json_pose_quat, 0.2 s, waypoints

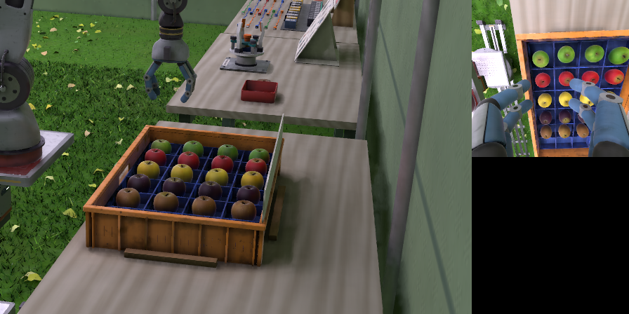R 689 108 230, 1 0 -100, 100 -1 1, 61, tips 19 -39 146, 18 39 146, -18 39 146, -18 -39 146. Base. Camera 1075 -1788 797, -10 93 -35, 99 13 6
{"arm": {"position": [0.689, 0.108, 0.230], "rotation": [0.003, 0.711, 0.703, 0.004], "gripper": 0.061, "thumb": [0.019, -0.039, 0.146], "index": [0.018, 0.039, 0.146], "middle": [-0.018, 0.039, 0.146], "ring": [-0.018, -0.039, 0.146]}, "base": [0.000, 0.000, 0.000]}

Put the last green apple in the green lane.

{"done": true}
